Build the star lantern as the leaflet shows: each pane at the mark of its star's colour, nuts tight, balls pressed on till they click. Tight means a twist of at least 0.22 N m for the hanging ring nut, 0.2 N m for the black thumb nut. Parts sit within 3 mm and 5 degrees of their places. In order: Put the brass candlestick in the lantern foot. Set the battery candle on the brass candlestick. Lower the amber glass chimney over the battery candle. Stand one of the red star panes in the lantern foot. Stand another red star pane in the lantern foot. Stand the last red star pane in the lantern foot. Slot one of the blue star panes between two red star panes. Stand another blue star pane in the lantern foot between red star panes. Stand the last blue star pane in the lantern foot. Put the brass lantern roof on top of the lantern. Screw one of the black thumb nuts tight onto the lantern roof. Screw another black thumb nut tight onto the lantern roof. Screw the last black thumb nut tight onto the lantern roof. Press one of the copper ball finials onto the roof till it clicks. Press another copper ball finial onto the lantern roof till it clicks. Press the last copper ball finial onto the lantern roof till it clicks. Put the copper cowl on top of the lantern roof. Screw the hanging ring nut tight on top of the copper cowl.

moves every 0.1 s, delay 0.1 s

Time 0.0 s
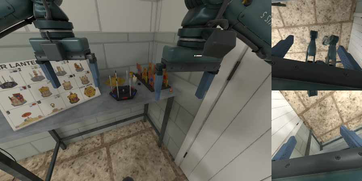C532 R529539302499600500400499493110e595520297 L453537312500600500600500506110e394516282

hold
R500499500 L500499500
R500495500e500495500 L500495500e500495500
R500490500e500489500 L500490500e500489500
R500485500e500485500 L500485500e500485500
R500481500e500482500 L500481500e500482500
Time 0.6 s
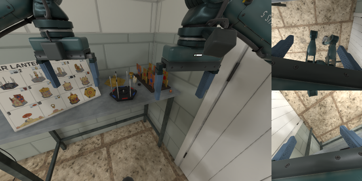C532 R529539302499600500400499493110e595520297 L453537312500600500600500506110e394516282

R500477500e499478500 L500477500e501479500
R500474499e499477500 L500474500e501477500
R500476500e499478500 L500476500e501477500
R500479500e500479500 L500479500e500479500
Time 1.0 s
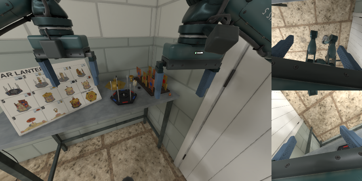C532 R529538302499600500400499493110e595519297 L453535312500600500600500506110e395515282

R500480500e500479500 L500480500e500480500
R500479500e500479500 L500479500e500480500
R500480500e500480500 L500480500e500480500
R500480500e500480500 L500480500e500480500
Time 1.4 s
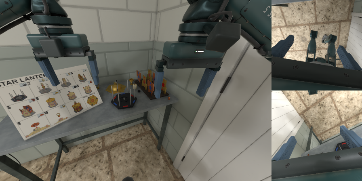C532 R529537302499600500400499493110e595519297 L453535312500600500600500506110e395515282

R500481500e500481500 L500481500e500480500
R500481500e500481500 L500481500e500480500
R500482500e500481500 L500482500e499481500
R500480500e500480500 L500480500e500480500
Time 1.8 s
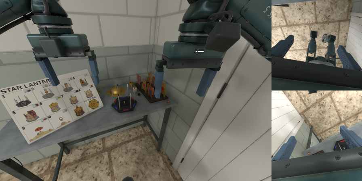C532 R529537302499600500400499493110e595519297 L453535312500600500600500506110e395515282

R500481500e500480500 L500480500e500480500
R500480500e500480500 L500480500e500480500
R500480500e500480500 L500480500e500480500
R500479500e500480500 L500480500e500480500
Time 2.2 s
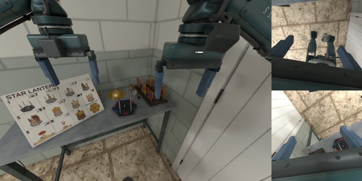C532 R529538302499600500400499493110e595519297 L453535312500600500600500506110e395515282

R500480500e500480500 L500480500e500480500
R500481500e500480500 L500480500e500480500
R500481500e500480500 L500481500e500480500
R500481500e500480500 L500481500e500480500
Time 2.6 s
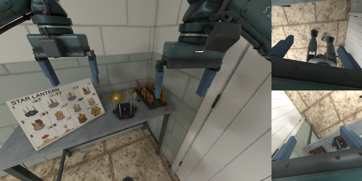C532 R529538302499600500400499493110e595519297 L453535312500600500600500506110e395515282

R500480500e500480500 L500481500e500480500
R500481500e500481500 L500481500e499481500
R500486500e501483500 L500486500e498483500
R500491500e502488500 L500491500e498488500
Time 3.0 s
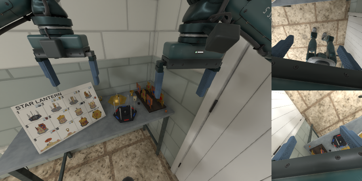C532 R529538302499600500400499493110e595519297 L453536312500600500600500506110e395515282

R500496500 L500496500
hold
L500499500
hold
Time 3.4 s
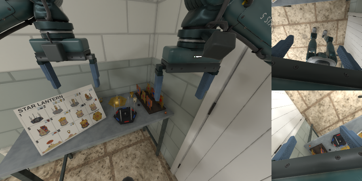C532 R529540302499600500400499493110e596520297 L453537312500600500600500506110e394516282

R500499500
hold
B504500502
B513500507
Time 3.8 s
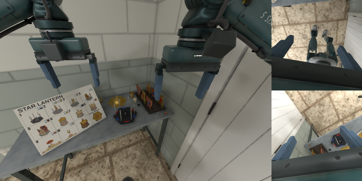C532 R529539302499600500400499493110e596520297 L453537312500600500600500506110e394516282

B524501513
B535501518
B545502523
B552502527
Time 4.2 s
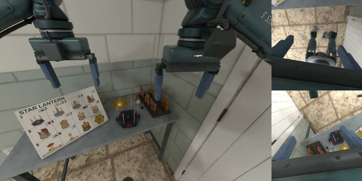C532 R529539302499600500400499493110e596520294 L453537312500600500600500506110e395516281

B558503531
B563503533
B566503535
B566503535
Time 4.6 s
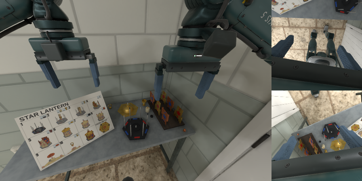C532 R529539302499600500400499493110e597520292 L453537312500600500600500506110e395516280

B566503535
B563503533
B559503531
B551503528
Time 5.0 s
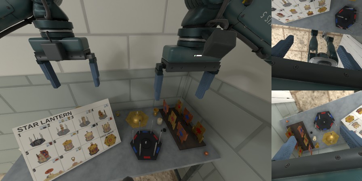C532 R529539302499600500400499493110e597520292 L453537312500600500600500506110e395516280

B544502524
B535501519
B525501513
B514500507
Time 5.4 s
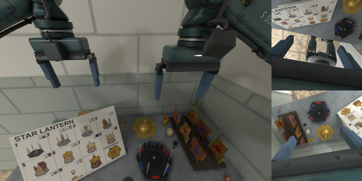C532 R529539302499600500400499493110e596520295 L453537312500600500600500506110e395516281

hold
hold
hold
hold
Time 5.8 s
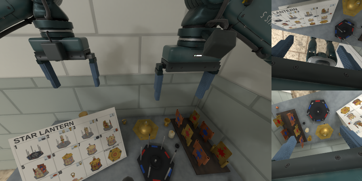C532 R529539302499600500400499493110e595520297 L453537312500600500600500506110e394516283

hold
hold
hold
R503507506500502500497e505499496
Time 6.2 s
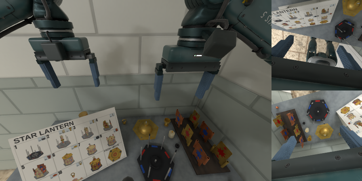C532 R529539302499600500400499493110e595520297 L453537312500600500600500506110e394516282

R506516515500505500492e511499492
R510527522500507500500e516500489
R513536527500509500495e517502488
R514541530500510500500e515509492
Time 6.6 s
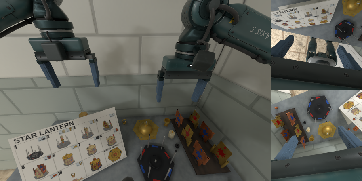C532 R532548309499600500400499502098e600520294 L453537312500600500600500506110e394516282

R514542532500511500495
R514544533500511500500
R514544532501511500495
R514543532501511500500
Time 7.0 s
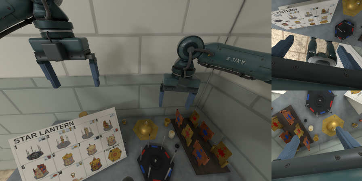C532 R538567323499600499402499518088e605526293 L453537312500600500600500506110e394516282

R514543532501511500495
R514544532501511500500e500516503
R514544532500511500495
R513543533500511500500
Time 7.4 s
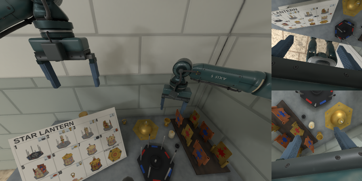C532 R544586337500600500406500534078e606535294 L453537312500600500600500506110e394516282

R513544533501511500494
R513544533501511500500
R514544532501511500495
R514543533501511500500
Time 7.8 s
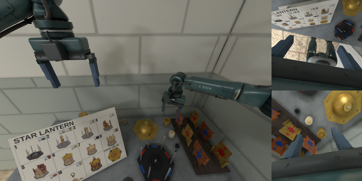C532 R550605352500600500413500550067e603543297 L453537312500600500600500506110e394516282

R513543533501511500496
R512541531500510500500
R511539528500509500500
R507532519501506500500
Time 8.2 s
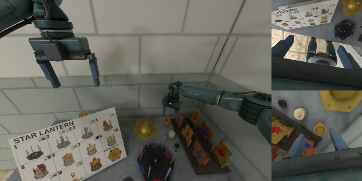C532 R557624365500600499422500563062e595552301 L453537312500600500600500506110e394516282

R502523509501503500500
R500512504
R499503501501500500503
hold
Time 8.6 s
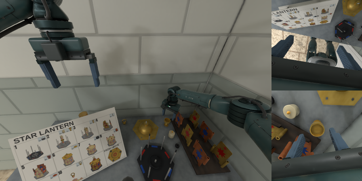C532 R558632369500600500425500566062e590558304 L453537312500600500600500506110e394516282

hold
R500500501500500500496
hold
hold
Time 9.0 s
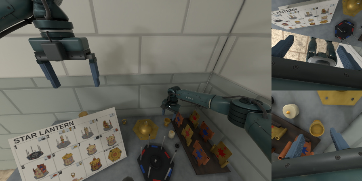C532 R558632369500600500425500566061e590557304 L453537312500600500600500506110e394516282

hold
R501507500
R502515501
R502520502
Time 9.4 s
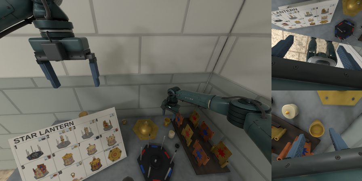C532 R558634369500600500425500566061e590558304 L453537312500600500600500506110e394516282

R501521502
R500519501
R501514500
R500508500
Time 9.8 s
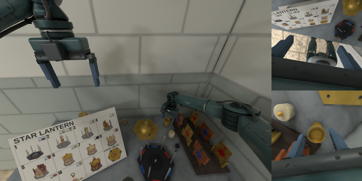C532 R559642370500600500425500566061e587563304 L453537312500600500600500506110e394516282

hold
hold
R500499500500501500477
hold
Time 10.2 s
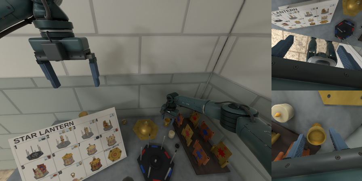C532 R559644370500600500425500566061e586564304 L453537312500600500600500506110e394516282

R500500500500500500500
R500500500
hold
hold
R500500500500500500492
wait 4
R500489500
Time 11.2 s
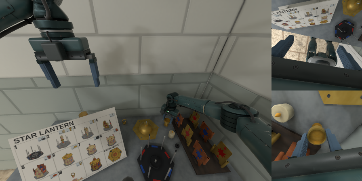C532 R559644370500600500425500566044e586564304 L453537312500600500600500506110e394516282

R500477500
R500465501
R500457499
R499452498e512473498
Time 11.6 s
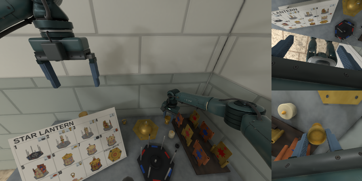C532 R559635370500600500425500566044e589559304 L453537312500600500600500506110e394516282

R497453494
R492456486
R487460476500501500500
R483469466
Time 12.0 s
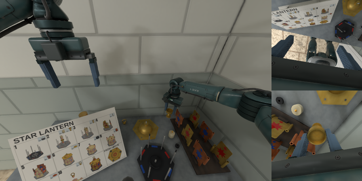C532 R557615367500600500425500566044e595548302 L453537312500600500600500506110e394516282

R479479458499501500500
R476486454
R475489453499501500500
R475490452
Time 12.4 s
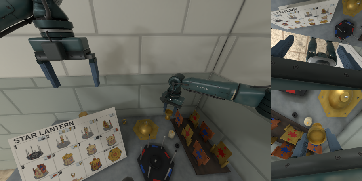C532 R548604350500600500426500567044e602543297 L453537312500600500600500506110e394516282

R475490452500501501500e506493495
R475490452e502493498
R475492452499501500500e499495501
R475497453499501500500e495497504
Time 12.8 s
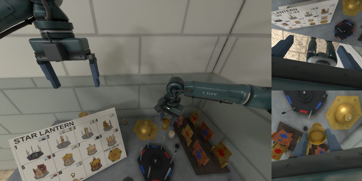C532 R537601329500600501426499568044e605541295 L453537312500600500600500506110e394516282

R476503455499501500500
R480516463
R486530473
R492539485
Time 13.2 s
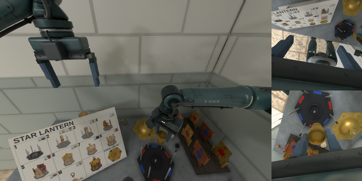C532 R528602311501600501427500569044e601541298 L453537312500600500600500506110e395516282

R496542493
R499542497
R500540499500500501500e498518500
R500532500
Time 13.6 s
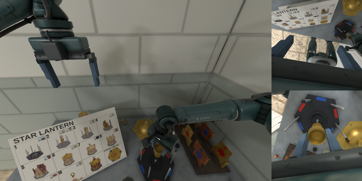C532 R525620307501600500427501569044e599550300 L453537312500600500600500506110e395516282

R500522500
R500511500
R500503500
hold
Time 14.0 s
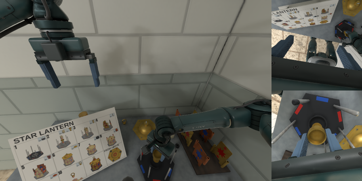C532 R526631307500600500428500569044e598556300 L453537312500600500600500506110e394516282

hold
R500500500
R501502502
R501504502
R500505501
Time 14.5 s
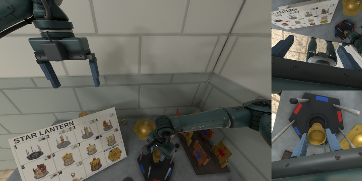C532 R526632307500600500428500569044e598556300 L453537312500600500600500506110e394516282

R500505500
R500504500
R500504501
R500505501
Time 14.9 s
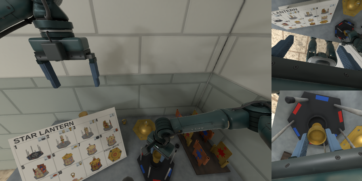C532 R526634307500600500428500569044e597557300 L453537312500600500600500506110e394516282

R500505500
R500505499
R500505499
R500505500
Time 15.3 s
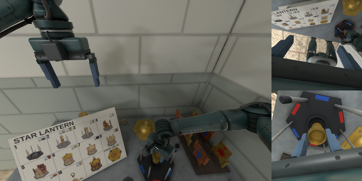C532 R526636308500600500428500569044e597558299 L453537312500600500600500506110e394516282

R500505500
R500505500
R500505500
R500505500
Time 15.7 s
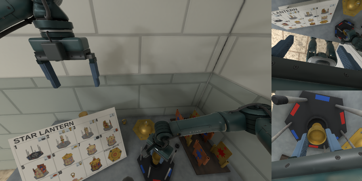C532 R526639308500600500428500569044e597560299 L453537312500600500600500506110e394516282

R500503500
R500501500
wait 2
R500500500500500500514
R500500500500500500511
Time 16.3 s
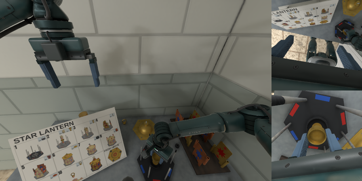C532 R526640308500600500428500569044e596560300 L453537312500600500600500506110e394516282

hold
hold
R500495500
R500485500
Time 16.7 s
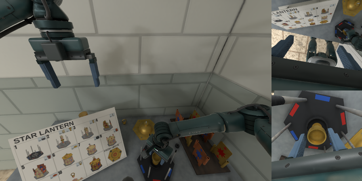C532 R526640308500600500428500569055e596560300 L453537312500600500600500506110e394516282

R500473501
R501462502500501499500
R505458506
R512458514500502500500e513473494
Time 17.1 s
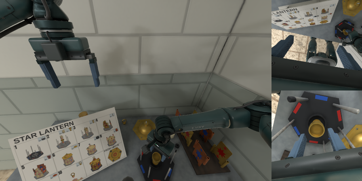C532 R526629308501600500428500569055e598555300 L453537312500600500600500506110e394516282

R520467523500504500500e516478490
R527478532500505500500
R532489537500506500500
R535496540500506500500
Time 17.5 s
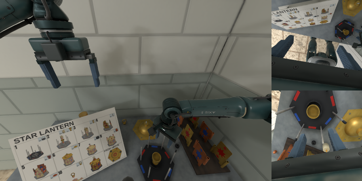C532 R534615317500600500432500573055e605547295 L453537312500600500600500506110e394516282

R536500541500507499500
R535501540501507499500
R532506538501506500500
R530515535501505500500
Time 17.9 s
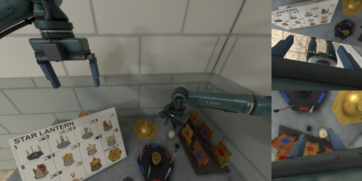C532 R549613334501600500439500579055e610546291 L453537312500600500600500506110e394516282

R524526528501504500500
R515535518
R508535509500501499500
R503528503
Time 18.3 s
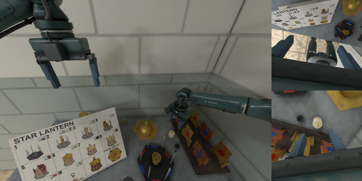C532 R560624346500600500444500583055e609551292 L453537312500600500600500506110e394516282

R500518501501501500500
hold
R500501500
hold
